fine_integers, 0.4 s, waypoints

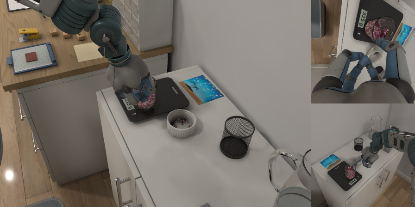R 563 -18 135, 29 6 -96, 85 -48 23, 0, tips 0 -9 156, 62 0 162, 0 10 157, 8 0 142. Camera 344 -627 709, 30 67 -68, 92 -40 1
56257,-1763,13514,25835,15534,4278,0,0,-865,15618,6175,0,16235,0,1008,15695,825,0,14161

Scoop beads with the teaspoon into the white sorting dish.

56393,-1586,14667,25362,15530,2256,43,0,-297,15300,6206,0,16241,0,618,15478,258,0,14619
